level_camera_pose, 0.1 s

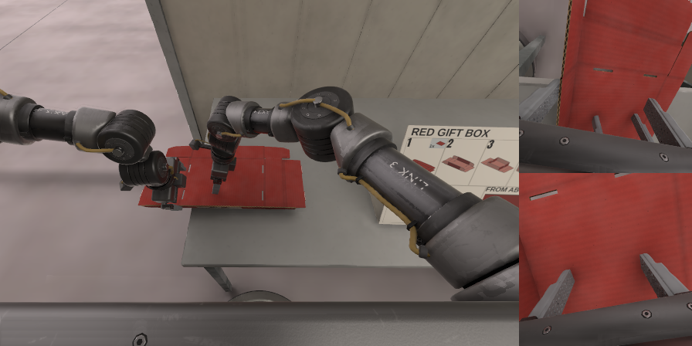R -144 630 420, -26 97 0, 1 0 100, 89. L -239 572 347, 0 94 34, 1 -34 94, 110. Base. Head 0 55. Camera 1447, 0 82 58, 100 0 0
R464657355474597500501500600089 L440643337500594534501466594110 B500500500 E500500

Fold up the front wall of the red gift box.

R464660355474597500501500600090 L440644336501594534501466594110
